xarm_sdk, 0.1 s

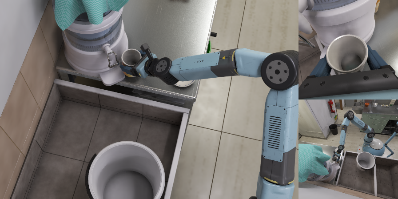R 669 605 91, 36 74 -57, 90 -44 -1, 82. Camera -175 348 1649, 41 8 -91, 24 -97 2
arm.set_servo_cartesian([668.7, 604.8, 91.4, -179.5, -54.9, 63.6])
arm.set_gripper_position(738)

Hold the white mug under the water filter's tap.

arm.set_servo_cartesian([638.5, 625.8, 91.9, -180.3, -54.9, 63.2])
arm.set_gripper_position(653)
